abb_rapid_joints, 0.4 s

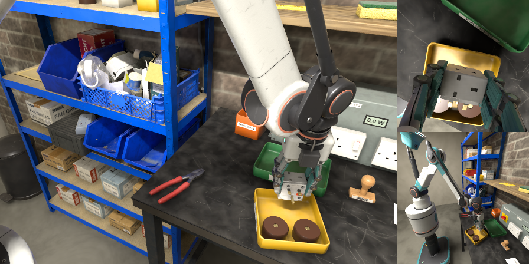R joints 36 45 147 8 84 -57, 567 -339 48, 17 6 -98, 35 -94 0, 55. Torso joints 197. Camera 28 -362 493, 75 38 -54, 46 -89 2
MoveAbsJ [35.6,45.0,146.7,8.4,84.1,-56.5], vmax, fine, tool0;
g_MoveTo 55.1;
Set_torso [196.8];

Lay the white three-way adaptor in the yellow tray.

MoveAbsJ [35.2,47.5,147.8,8.3,84.0,-56.0], vmax, fine, tool0;
g_MoveTo 42.9;
